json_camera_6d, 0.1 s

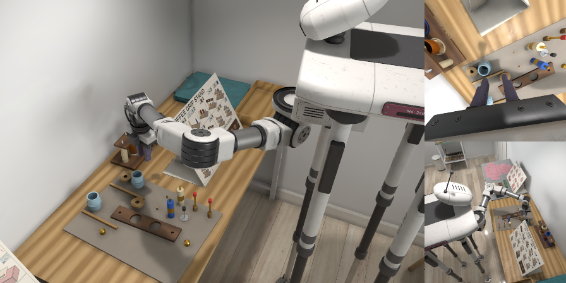R -245 50 1406, -2 77 64, 76 42 -48, 29. Base. Camera 1126, 1 -77 -64
{"arm": {"position": [-0.245, 0.050, 1.406], "rotation": [0.644, -0.479, 0.597, 0.765, 0.425, -0.484], "gripper": 0.029}, "base": [0.000, 0.000, 0.000]}

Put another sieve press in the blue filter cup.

{"arm": {"position": [-0.207, 0.083, 1.376], "rotation": [0.700, -0.450, 0.555, 0.714, 0.454, -0.533], "gripper": 0.029}, "base": [0.000, 0.000, 0.000]}
